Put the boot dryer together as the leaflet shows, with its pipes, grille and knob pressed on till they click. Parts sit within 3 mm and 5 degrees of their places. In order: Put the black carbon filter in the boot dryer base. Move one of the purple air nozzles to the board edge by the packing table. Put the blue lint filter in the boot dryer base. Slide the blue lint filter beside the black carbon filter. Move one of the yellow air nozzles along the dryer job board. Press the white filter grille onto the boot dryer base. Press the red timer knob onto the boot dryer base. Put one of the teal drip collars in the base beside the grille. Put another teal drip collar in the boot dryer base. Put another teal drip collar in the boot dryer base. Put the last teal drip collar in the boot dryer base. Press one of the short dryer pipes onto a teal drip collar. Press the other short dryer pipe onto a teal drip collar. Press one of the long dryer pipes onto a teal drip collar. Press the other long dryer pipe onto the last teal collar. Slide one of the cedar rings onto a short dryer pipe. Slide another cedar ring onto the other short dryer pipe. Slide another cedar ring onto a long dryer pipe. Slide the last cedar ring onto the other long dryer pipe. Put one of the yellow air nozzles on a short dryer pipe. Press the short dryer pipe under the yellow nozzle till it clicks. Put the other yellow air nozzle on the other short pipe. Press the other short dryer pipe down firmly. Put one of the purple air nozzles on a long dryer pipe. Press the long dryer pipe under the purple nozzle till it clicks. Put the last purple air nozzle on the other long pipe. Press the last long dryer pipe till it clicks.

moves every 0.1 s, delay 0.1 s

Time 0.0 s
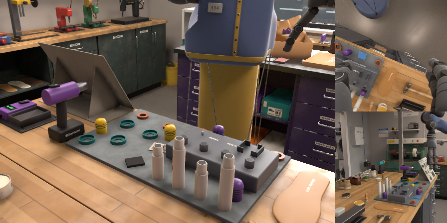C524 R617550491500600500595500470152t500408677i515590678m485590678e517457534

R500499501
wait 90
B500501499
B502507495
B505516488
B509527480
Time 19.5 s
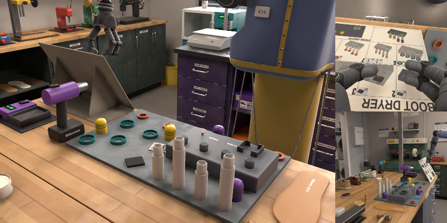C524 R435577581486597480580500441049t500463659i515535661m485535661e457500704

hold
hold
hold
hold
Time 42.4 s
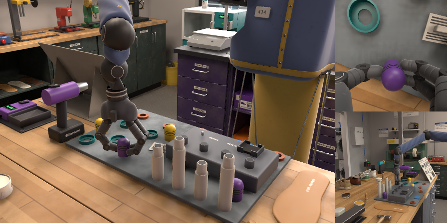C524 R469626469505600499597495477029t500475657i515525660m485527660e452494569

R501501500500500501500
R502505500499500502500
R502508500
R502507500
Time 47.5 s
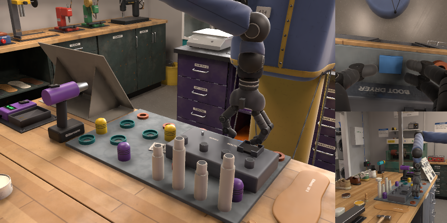C524 R566625487501600499581499442053t500462662i515538664m485537664e477497533

R502515500
R501511500
R501506501
Ri500500501
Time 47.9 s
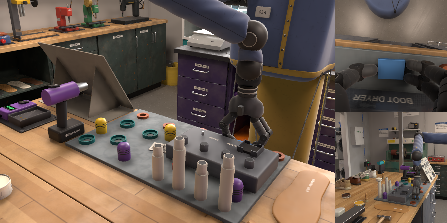C524 R566630487502600499581498442053t500462662i515538664m485537664e477501532

hold
hold
R501504500t500504497i500495496m500495496
R501505500
Rt500502500i500495497m500500499
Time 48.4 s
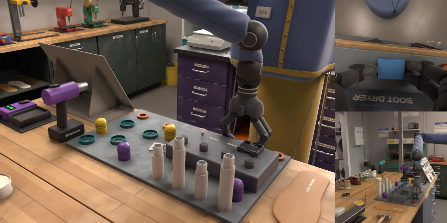C524 R566630487502600499581498442052t500463661i515538664m485537664e477501533

R502503501t500500502i500500501m500500501
Rt500500503
hold
hold
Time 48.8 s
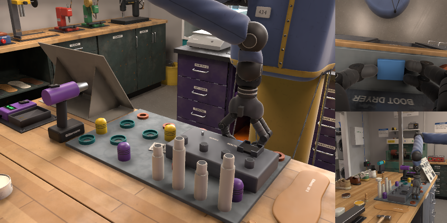C524 R566631487501600499581498442050t500463660i515535662m485535662e477501532

hold
R502490500
R500476499500499500500
R492463496500495500500t500503498i500498499m500498499
R485458493500489500500e492467516
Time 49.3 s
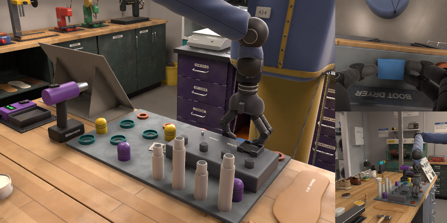C524 R565626486501600499582498442051t500463662i515536662m485536662e477498533

R479467490500485500500t500502498
R475481488500482501500
R473489486501481501500
R472490486501481501500
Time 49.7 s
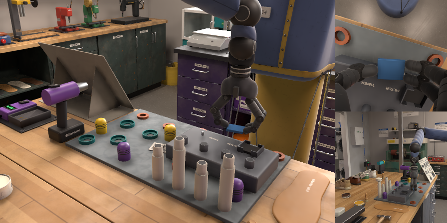C524 R558614483502600499590498457050t500463660i515535662m485535662e473487540

R473490487500481501500e493489512
R475493488500482501500e495489510
R482504491500487501500
R491515495500493501500
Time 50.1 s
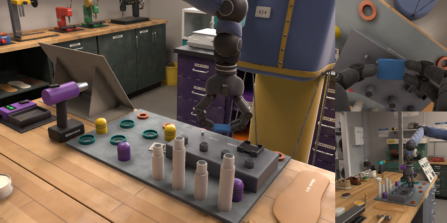C524 R544610477501600500599499488050t500463660i515535662m485535662e471482545

R497513498
hold
hold
hold
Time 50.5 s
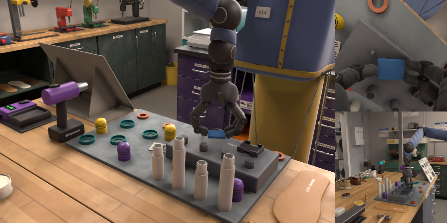C524 R541614475500600500600500494050t500463660i515535662m485535662e470484544

R502503500
R501507500
R501508500
R501507500
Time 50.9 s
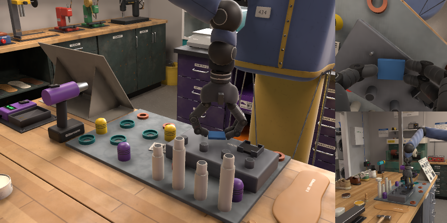C524 R541616475500600500600500494050t500463660i515535662m485535662e470485544

R502504500
R502500500499499500500
hold
hold
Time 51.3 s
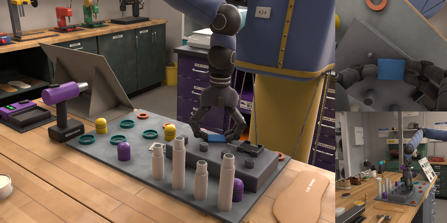C524 R541618475500600500600500494050t500463660i515535662m485535662e470487544

R501496500i500499500m500499500
R501494500t500501500i500499500m500499500
Rt500499501i500501501m500501501
Rt500498504i500502504m500502504
